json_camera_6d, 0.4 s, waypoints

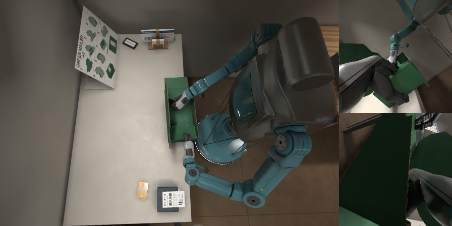R 20 -60 1278, -58 -3 81, -48 82 -31, 0, tips 13 35 106, 22 48 106, 6 48 65. L 101 168 1155, -7 -17 98, 9 98 17, 73, tips 15 -3 124, 21 -91 125, 4 -90 126. Base. Camera 1218, 3 -32 -95
{"right": {"position": [0.020, -0.060, 1.278], "rotation": [0.661, 0.566, 0.492, -0.476, 0.824, -0.308], "gripper": 0.000, "thumb": [0.013, 0.035, 0.106], "index": [0.022, 0.048, 0.106], "middle": [0.006, 0.048, 0.065]}, "left": {"position": [0.101, 0.168, 1.155], "rotation": [0.994, -0.095, 0.051, 0.086, 0.982, 0.171], "gripper": 0.073, "thumb": [0.015, -0.003, 0.124], "index": [0.021, -0.091, 0.125], "middle": [0.004, -0.090, 0.126]}, "base": [0.000, 0.000, 0.000]}

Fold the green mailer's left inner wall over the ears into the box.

{"right": {"position": [0.023, -0.056, 1.287], "rotation": [0.667, 0.563, 0.488, -0.474, 0.826, -0.306], "gripper": 0.000, "thumb": [0.018, 0.044, 0.101], "index": [0.021, 0.044, 0.103], "middle": [0.006, 0.046, 0.064]}, "left": {"position": [0.091, 0.166, 1.159], "rotation": [0.993, -0.106, 0.047, 0.098, 0.985, 0.144], "gripper": 0.064, "thumb": [0.015, -0.009, 0.124], "index": [0.021, -0.085, 0.125], "middle": [0.004, -0.090, 0.125]}, "base": [0.000, 0.000, 0.000]}
